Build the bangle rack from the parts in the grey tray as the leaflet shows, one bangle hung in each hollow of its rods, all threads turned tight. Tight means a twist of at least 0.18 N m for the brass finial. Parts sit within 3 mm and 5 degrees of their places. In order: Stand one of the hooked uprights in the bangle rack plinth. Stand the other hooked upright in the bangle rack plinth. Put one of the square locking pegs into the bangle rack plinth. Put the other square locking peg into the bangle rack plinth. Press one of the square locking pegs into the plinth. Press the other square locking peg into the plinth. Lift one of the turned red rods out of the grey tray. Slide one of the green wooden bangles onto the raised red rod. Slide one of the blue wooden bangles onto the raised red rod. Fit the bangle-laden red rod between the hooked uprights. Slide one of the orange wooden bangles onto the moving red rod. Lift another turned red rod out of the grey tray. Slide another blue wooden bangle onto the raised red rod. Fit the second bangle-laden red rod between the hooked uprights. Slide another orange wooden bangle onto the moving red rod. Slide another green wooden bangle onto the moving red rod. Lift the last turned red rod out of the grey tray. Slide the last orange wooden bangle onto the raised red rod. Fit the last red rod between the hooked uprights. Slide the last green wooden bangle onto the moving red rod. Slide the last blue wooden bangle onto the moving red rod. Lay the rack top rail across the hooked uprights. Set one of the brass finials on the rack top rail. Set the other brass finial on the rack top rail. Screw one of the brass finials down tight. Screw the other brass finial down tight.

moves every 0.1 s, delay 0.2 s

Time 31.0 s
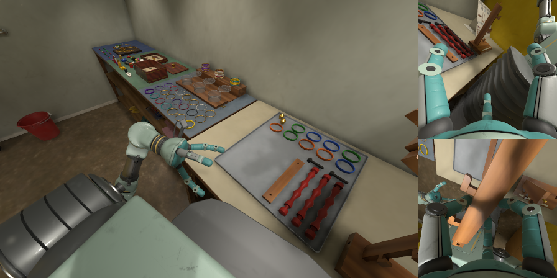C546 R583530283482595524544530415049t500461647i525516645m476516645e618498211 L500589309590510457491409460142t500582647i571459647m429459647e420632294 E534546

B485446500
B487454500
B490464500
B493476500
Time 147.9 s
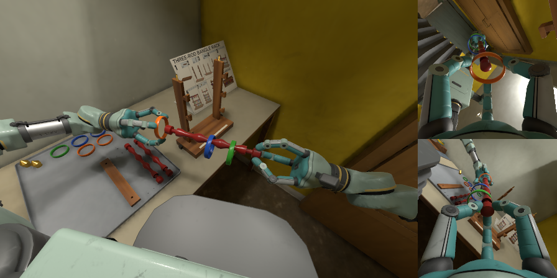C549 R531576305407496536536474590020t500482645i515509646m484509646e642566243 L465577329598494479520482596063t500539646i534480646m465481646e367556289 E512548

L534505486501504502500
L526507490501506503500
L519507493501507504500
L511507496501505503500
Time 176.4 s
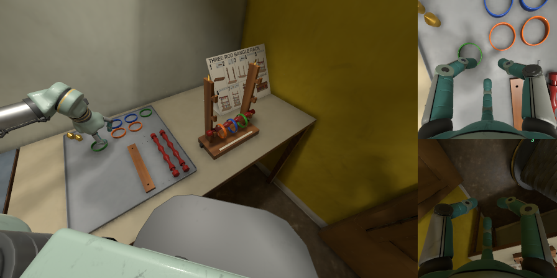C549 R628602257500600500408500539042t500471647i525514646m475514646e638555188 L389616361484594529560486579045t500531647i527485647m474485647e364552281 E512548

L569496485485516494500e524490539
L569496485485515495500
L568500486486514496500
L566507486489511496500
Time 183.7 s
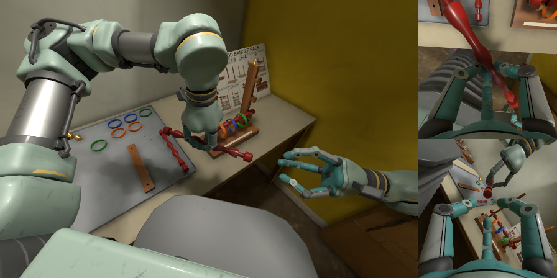C549 R546579300405504531529472591042t500471647i525514646m475514646e644557228 L497579315500600500537500593007t500522646i507497646m495497646e430527332 E512548

hold
hold
L499499499
B497501493
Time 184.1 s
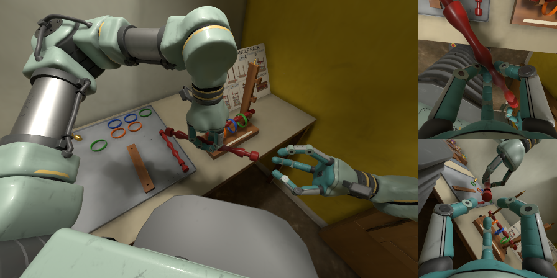C549 R544579301406500534533474591042t500471647i525514646m475514646e644559230 L499578314500600499534501594007t500522646i507497646m495497646e432526332 E512548

B492504477
B487508461
B484509455
B486507463
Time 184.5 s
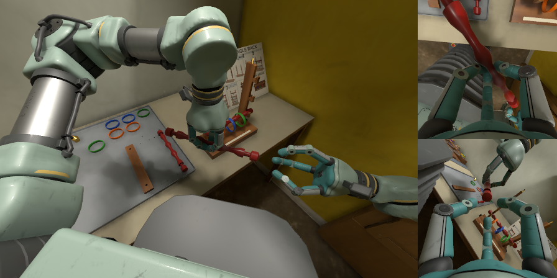C549 R544579300406500534533474591042t500471647i525514646m475514646e644559229 L499578314500600499534501594007t500522646i507497646m495497646e432526331 E512548

B492504480
B496504486
B495508477
B491512462
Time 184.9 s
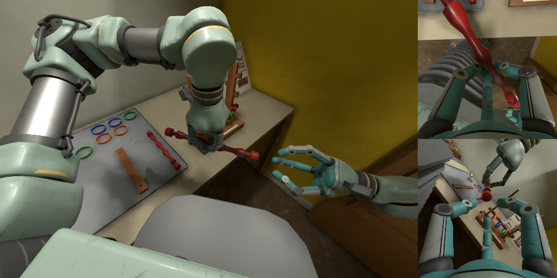C548 R544578301406500534533474591042t500471647i525514646m475514646e645559232 L500578315500600500534500594007t500522646i507497646m495497646e432526334 E512548

B489514456
B491511464
B495506481
B496505486
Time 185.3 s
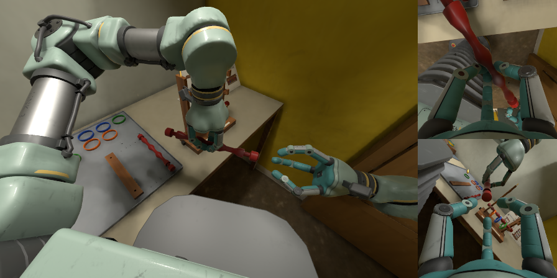C549 R544579300406500534533474591042t500471647i525514646m475514646e644559229 L499578314500600499534501594007t500522646i507497646m495497646e431526331 E512548

B493508475
B490513460
B489514456
B491512466
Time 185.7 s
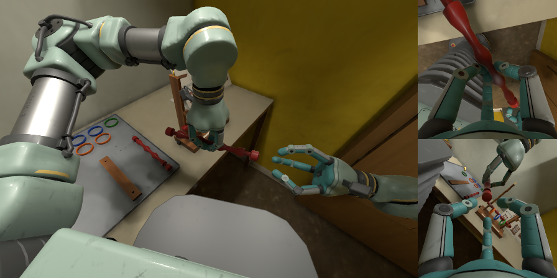C549 R544579301406500534533475591042t500471647i525514646m475514646e644559230 L499579314500600499534501594007t500522646i507497646m495497646e431526331 E512548

B494506482
B495505486
L502500503500500500500 B493508474
B490513459
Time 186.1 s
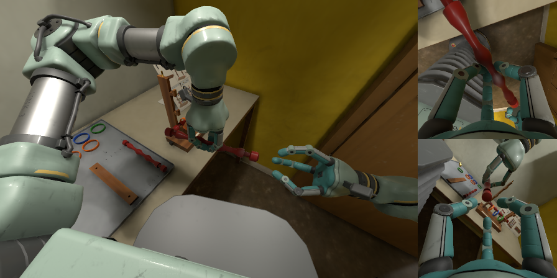C548 R544578301406501534533474591042t500471647i525514646m475514646e645559231 L500578314500600500534500594007t500522646i507497646m495497646e433526333 E512548

B488515456
B489512466
B494507482
B496508485
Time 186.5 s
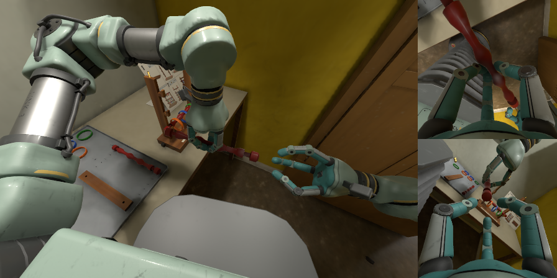C549 R543579300406500534533474591042t500471647i525514646m475514646e643559229 L499578314500600500534500594007t500522646i507497646m495497646e431526331 E512548

B494516474
L500500501 B490525459
B489527456
B491521466
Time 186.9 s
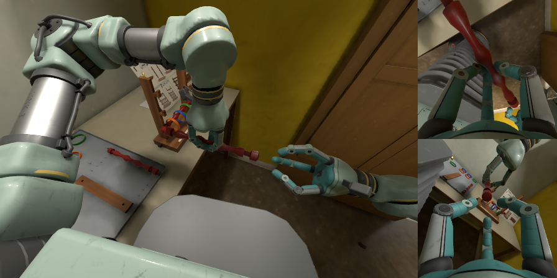C549 R544579301406500534533475591042t500471647i525514646m475514646e643559230 L499578314500600499534501594007t500522646i507497646m495497646e430526331 E512548

B495510484
hold
hold
R504500500500500501500
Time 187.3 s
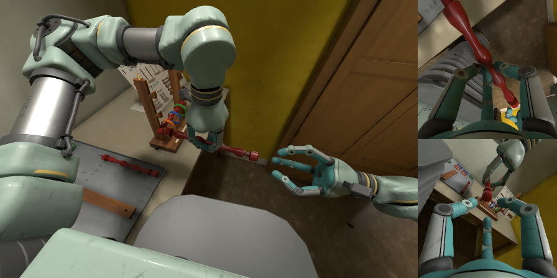C548 R545578301406501534533473591042t500471647i525514646m475514646e647559231 L500578314501600500534500594007t500522646i507497646m495497646e435526333 E512548

R498498497
hold
hold
hold
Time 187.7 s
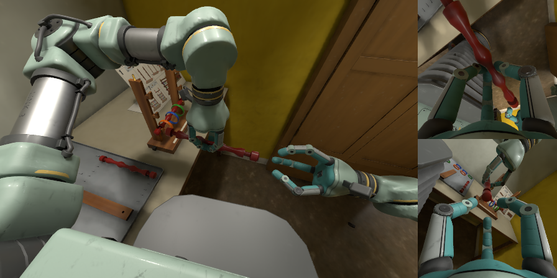C549 R544579301406500534533475591042t500471647i525514646m475514646e643559229 L499578314500600500534501594007t500522646i507497646m495497646e431526331 E512548

hold
hold
hold
hold
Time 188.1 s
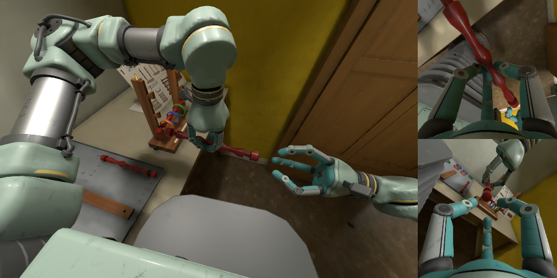C549 R544579301406500534533474591042t500471647i525514646m475514646e644559230 L500578314500600500534500594007t500522646i507497646m495497646e432526332 E512548

R493498500
R487498502
R479498505
R474498508
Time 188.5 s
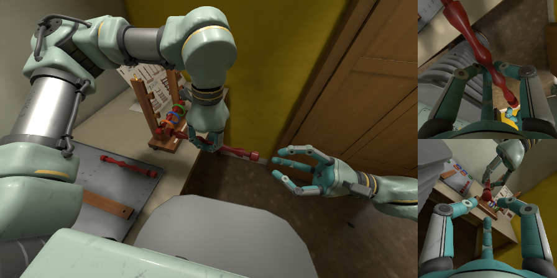C549 R544579301406500535533474591042t500471647i525514646m475514646e644559230 L499578314500600500534500594007t500522646i507497646m495497646e432526332 E512548

R473498508
R476498507
R483498504
R488499503
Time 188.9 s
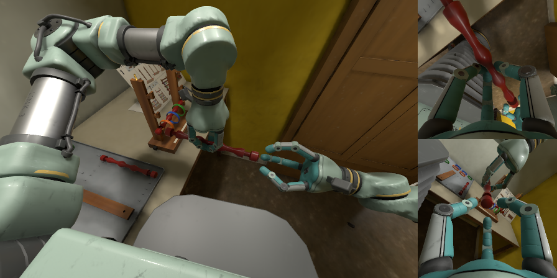C549 R536578303406500534533474591042t500471647i525514646m475514646e643562238 L499578314500600500534500594007t500522646i507497646m495497646e432526332 E512548

hold
R496499500
hold
hold
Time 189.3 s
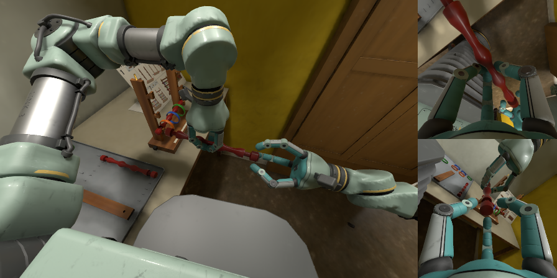C549 R531578305406500534533474591042t500471647i525514646m475514646e642565243 L499578314500600500534500594007t500522646i507497646m495497646e432526332 E512548

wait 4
R498499499
hold
hold
hold
Rt500505500i497498500m503498500
Rt500506500i496498500m504498500
Rt500506500i496498500
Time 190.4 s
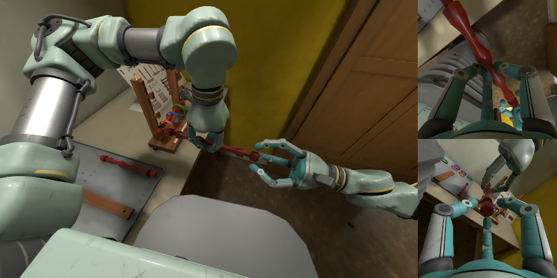C549 R531578305406500534533474591041t500471647i525514646m475514646e641565244 L499578314500600500534500594007t500522646i507497646m495497646e432526332 E512548

Rt500506500i496498500m504498500
Rt500506500i496498500m504498500
Rt500506500i496498500m504498500
Rt500506500i496498500m504498500
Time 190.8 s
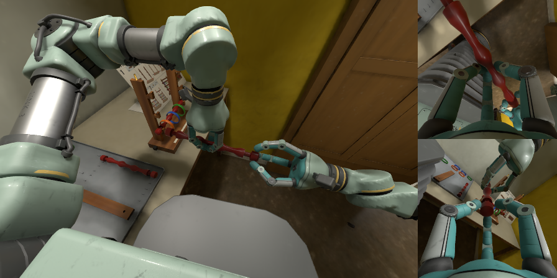C549 R531578305406500534533474591029t500479647i520512646m480512646e641565244 L499578314500600500534500594007t500522646i507497646m495497646e432526332 E512548

Rt500504500i496498500m504498500
Rt500505497i494496497m506496497
Rt500514492i482489489m518489489
Rt500523486i472484480m528483480
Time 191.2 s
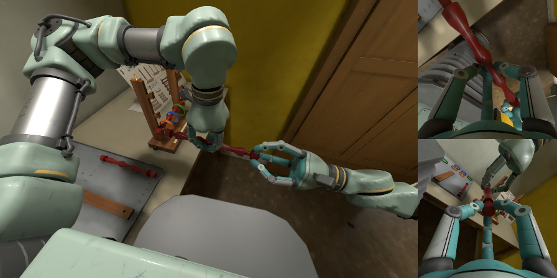C549 R531578305406500534533474591023t500484648i518510647m482511647e641565244 L499578314500600500534500594007t500522646i507497646m495498646e432526332 E512548

Rt500525485i470483478m530483478
Rt500524486m529483479
Rt500523486i471484479
hold
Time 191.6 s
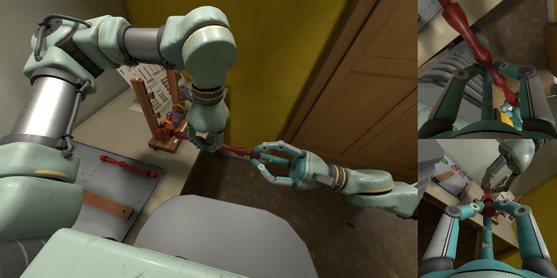C549 R531578305406500534533474591019t500485646i516509646m484510646e641565244 L500578314500600500534500594007t500522646i506497646m495498646e432526332 E512548

hold
Lt500495498i493503496m508504495
Lt500506500i509494500m491494500
Lt500519501i527484502m478487501
Lt500522501i531481501m467481501
Lt500517500i524485500m473484500
hold
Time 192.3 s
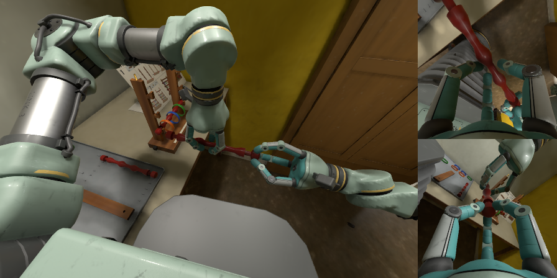C549 R531578305406500534533474591019t500486646i516509646m484510646e641565244 L499578314500600500534500594036t500534647i521488647m483490647e432526332 E512548

Lt500502500
L499498499i502499500
R499498499501500501500 L499494499
L499488499
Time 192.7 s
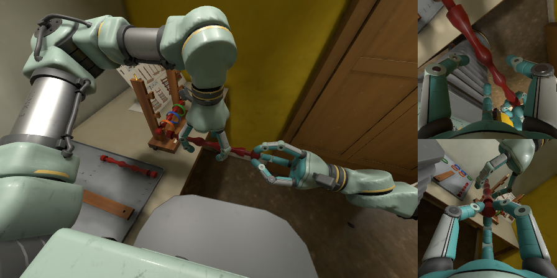C549 R531578305406500534533474591019t500486646i516509646m484510646e641565244 L499578314500600500534500594074t500545646i538477646m461478646e432526332 E512548

R499499499501500503500 L497478499
R499499500501501503500 L494471500
R498499499501500503500 L482471504
R498499499501500503500 L468476510
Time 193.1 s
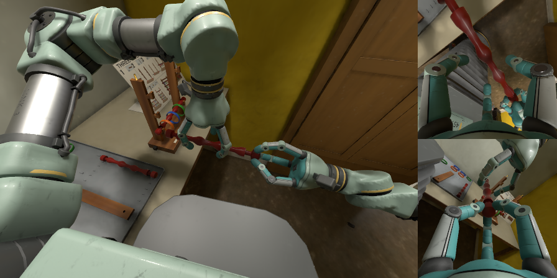C549 R531578305406498535534474590019t500486646i516509646m484510646e641566243 L499573314500600500534500594075t500545647i539477647m461477646e432523331 E512548

R498499499501500502500 L450485517
L437492522
L428497525
Ri470485479m529484480 L426499525
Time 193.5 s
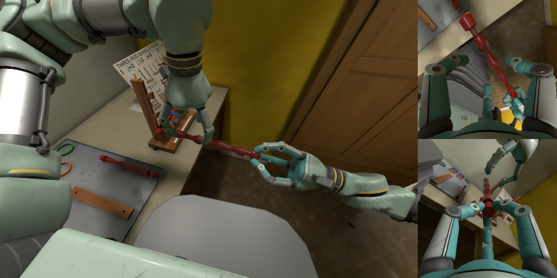C549 R531578305406495535535474590019t500486646i516509646m484510646e641569243 L487566319500600500534500594075t500545647i539477647m461477646e421519327 E512548

L426501523500502500500
L427504519500504500500
L427510512501509501500
L427516504501515501500
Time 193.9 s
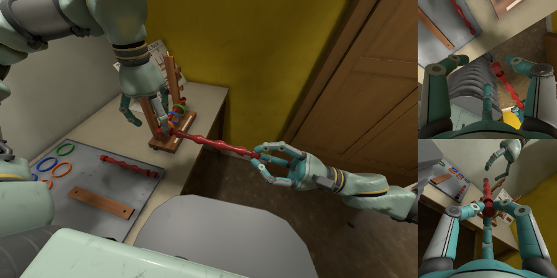C549 R531578305406495535535474590019t500486646i516510646m484510646e641569243 L461566328501600499535500594075t500545647i539477647m461477646e397521315 E512548

L427522496501520501500
L427524492500522500500
L428525490500523500500
L428526490500524501500
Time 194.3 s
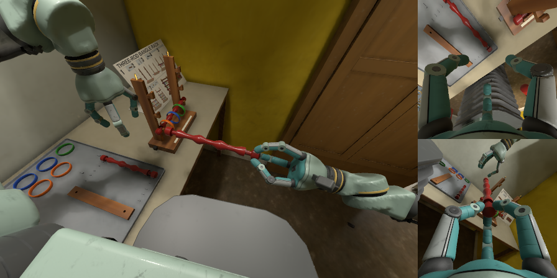C549 R531578305406495535535474590019t500486646i516510646m484510646e641569243 L435572329501600500552500586075t500545647i539477647m461477646e377529299 E512548

L428527490501524501500
L428526490501524501500
L428526489501524501500
L428526489500524501500
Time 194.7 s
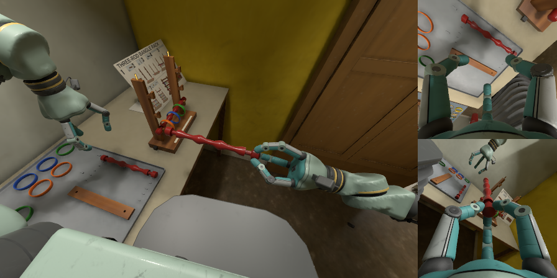C549 R531578305406495535535474590019t500486646i516510646m484510646e641569243 L409582327501600500574499568075t500545647i539477647m461477646e364542280 E512548

L428526490500524501500
Rt500522487i470484478m530484479 L428526490500524501500
L428525490500524501500
L428525490501524501500
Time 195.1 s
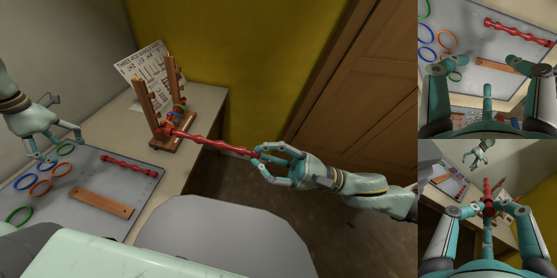C549 R531578305406495535535474590019t500486646i516510646m484510646e642569243 L383592323501600500590499544075t500545647i539477647m461477646e358555263 E512548

L429527490501522501500
L430530490501519501500
L433534491501514501500
L436538492500509501500
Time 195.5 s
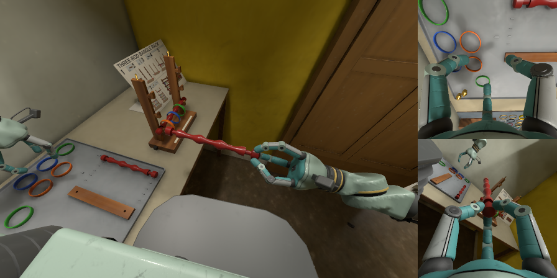C549 R531578305406495535535474590019t500486646i516510646m484510646e642569243 L357602320501600500599499517075t500545647i539477647m461477646e357559252 E512548

L440541492e501506506
L445540493
L457532494
L470521496
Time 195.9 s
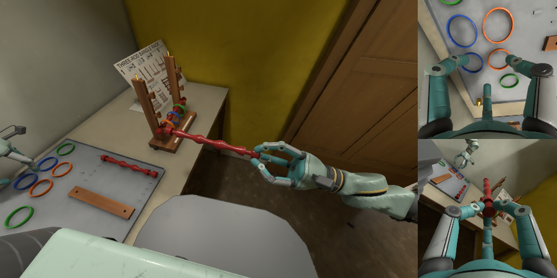C549 R531578305406495535535474590019t500486646i516510646m484510646e642569243 L334617317501600499600499507075t500545647i539477647m461477646e357560251 E512548

L485510498
L494503499501500501500
hold
hold
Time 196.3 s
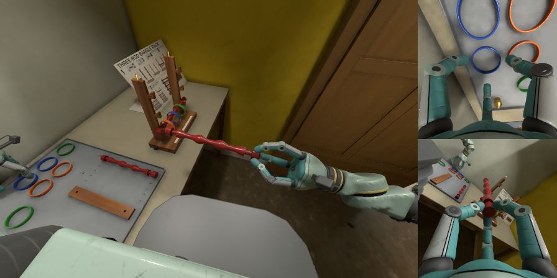C549 R531578305406495535535474590019t500486646i516510646m484510646e642569243 L324625316501600499600499507075t500545647i539477647m461477646e358561254 E512548

hold
hold
Ri469485478
R502498499 L503497499
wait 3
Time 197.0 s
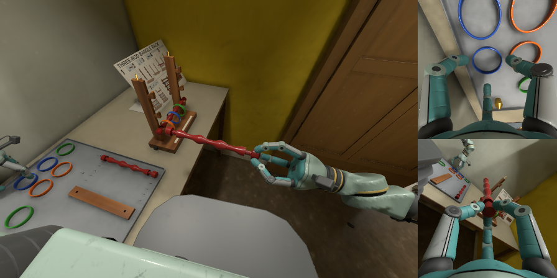C549 R531578305406495535535474590019t500486646i516510646m484510646e642569243 L324625316500600500600500507075t500545647i539477647m461477646e358561254 E512548

hold
L501503500
R501499498500500500500 L500509500
L500514500
L500516499
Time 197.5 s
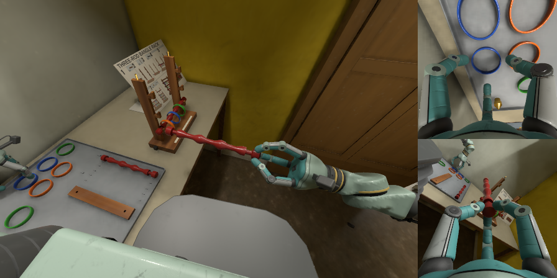C549 R531578305406495535535474590019t500486646i516510646m484510646e642569243 L324625316500600500600500507075t500545647i539477647m461477646e357561254 E512548

L500515499
L500511499
L501506499
hold
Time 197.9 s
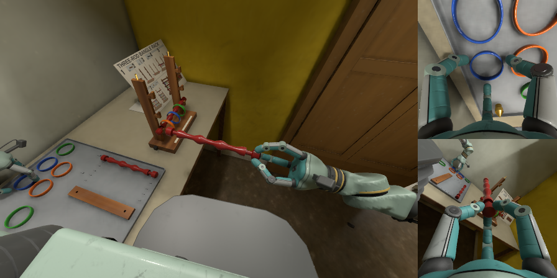C549 R531578305406495535535474590019t500486646i516510646m484510646e642569243 L324631316500600500600500507075t500545647i539477647m461477646e358561255 E512548

Rt500521488m530485479
hold
hold
Li501501500
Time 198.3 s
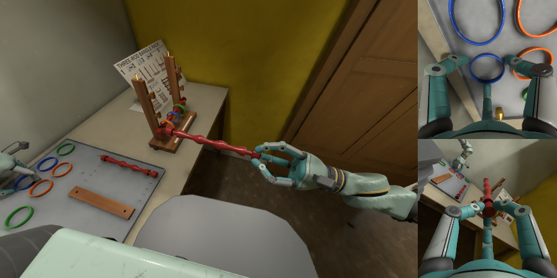C549 R531578305406495535535474590019t500486646i516510646m484510646e642569243 L324633316500600500600500507075t500545647i539477647m461477646e358562255 E512548

Lt500496500i497503500m503502500
Lt500495500i496503500m504503500
Lt500495500
Lt500495500i496502500m504502500
Lt500495500i496502500m504502500
Lt500499500i499501500m501500500
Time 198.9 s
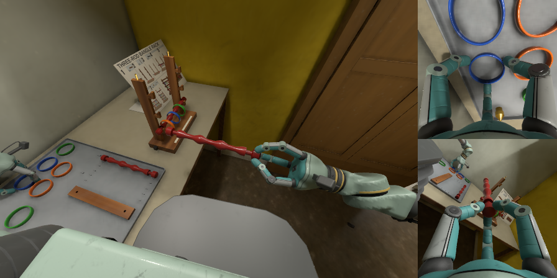C549 R531578305406495535535474590019t500486646i516510646m484510646e642569243 L324633316500600500600500507066t500540647i536479647m464479646e358562255 E512548

Lt500496499i494503499m505503499
Lt500493498i490506498m509506498
L500497499t500491497i488507497m512507497
L500491499i488507497e501502498
L502483499t500492498
L509473500498499498500
L518464502495497494500
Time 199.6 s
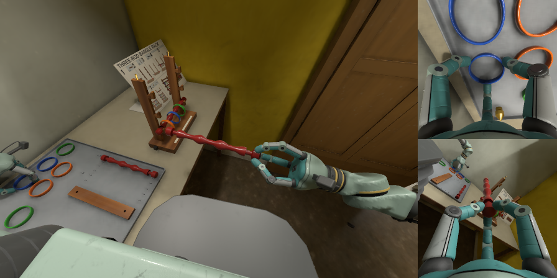C549 R531578305406495535535474590019t500486646i516510646m484510646e642569243 L324632316500600500600500507063t500538646i535480646m466480646e358562255 E512548

L534463505490494488500
L549466508486491481500
Ri468486477m531485478 L562471510482488476500
L568473510480486474500
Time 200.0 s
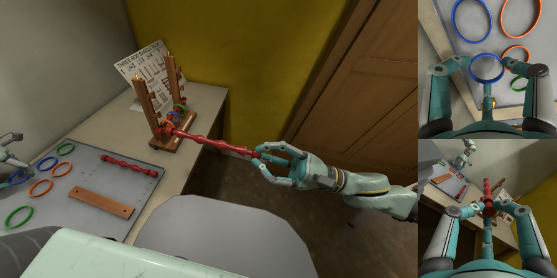C549 R531578305406495535535474590019t500486646i516510646m484510646e642568243 L330621317507600495599494510063t500538646i535480646m466480646e358558257 E512548

L571475510479486473500
L572475509479486472500
L572476509478486472500
L572476509478485472500
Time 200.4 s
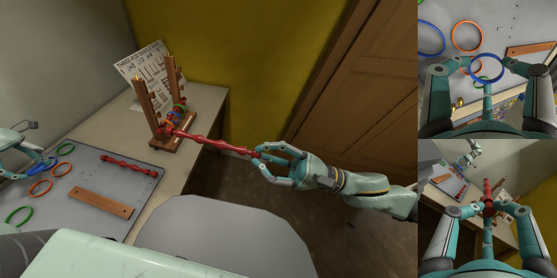C549 R531578305406495535535474590019t500486646i516510646m484510646e642568243 L353612320538589477590469530063t500538646i535480646m466480646e360553269 E512548

L572477509479485472500e507500520
L573477508479485472500e504502513
L573477508479486472500e503504509
L573477507479486472500e501505504
